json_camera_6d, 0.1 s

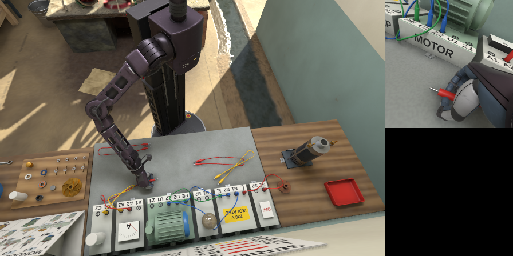R -210 288 1000, 33 38 86, 14 88 -44, 7, tips 15 20 90, 16 43 90, 6 37 62, -8 34 56, -18 33 50. Base. Camera 1026, 3 -45 -89
{"arm": {"position": [-0.210, 0.288, 1.000], "rotation": [0.931, -0.273, -0.242, 0.145, 0.884, -0.444], "gripper": 0.007, "thumb": [0.015, 0.020, 0.090], "index": [0.016, 0.043, 0.090], "middle": [0.006, 0.037, 0.062], "ring": [-0.008, 0.034, 0.056], "little": [-0.018, 0.033, 0.050]}, "base": [0.000, 0.000, 0.000]}

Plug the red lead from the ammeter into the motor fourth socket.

{"arm": {"position": [-0.210, 0.289, 1.001], "rotation": [0.931, -0.273, -0.242, 0.144, 0.884, -0.445], "gripper": 0.000, "thumb": [0.018, 0.046, 0.078], "index": [0.021, 0.024, 0.074], "middle": [0.006, 0.037, 0.060], "ring": [-0.008, 0.034, 0.054], "little": [-0.017, 0.033, 0.048]}, "base": [0.000, 0.000, 0.000]}
